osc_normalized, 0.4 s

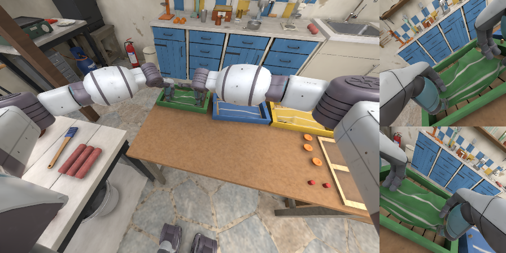R 792 116 42, 0 0 -100, 100 1 0, 23, tips 22 37 153, 30 79 154, 6 80 155. L 785 309 33, -1 0 -100, -100 -1 1, 22, tips 21 -37 153, 30 -79 155, 6 -80 155. Base. Head 15 54. Camera 202 19 595, 56 15 -81, 26 -97 0

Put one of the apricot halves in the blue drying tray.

[-0.005, 0.000, 0.089, 0.017, -0.010, 0.000, 0.62, 0.000, 0.000, 0.000, 0.000, 0.000, 0.000, 0.000, 0.000, 0.000, -0.005, -0.002, 0.082, 0.003, -0.013, 0.014, 0.63, 0.000, 0.000, 0.000, 0.000, 0.000, 0.000, 0.000, 0.000, 0.000, 0.000, 0.000, 0.000, 0.000, 0.000]
